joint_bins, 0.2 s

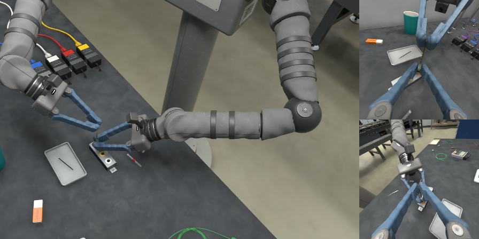R joints 75 20 -87 54 -63 87 -118, 595 21 934, -30 82 -49, 94 34 -1, 1. L joints 61 43 -92 101 -143 17 -158, 590 28 846, 50 -71 -50, -82 -57 0, 6. Camera 1015 421 1732, -58 -23 -78, -55 82 17

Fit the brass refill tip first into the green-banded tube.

127 127 128 126 128 128 126 0 128 128 128 128 128 128 128 8
